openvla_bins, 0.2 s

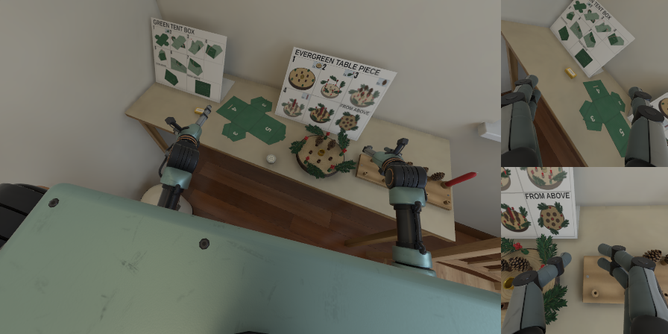R 484 -63 703, 29 -40 87, 93 31 -17, 38, tips 0 -28 145, 12 27 147, -12 27 147. L -211 -172 678, -12 -64 76, 83 -49 -28, 126, tips 0 75 145, 12 -74 147, -12 -74 147. Base. Camera 735, 0 -46 -89

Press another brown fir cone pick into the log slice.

146 135 124 130 142 153 76 128 128 128 128 128 128 128 128 128 128 128 128 128 128 128 255 128 128 128 128 128 128 128 128 128 128 128 128
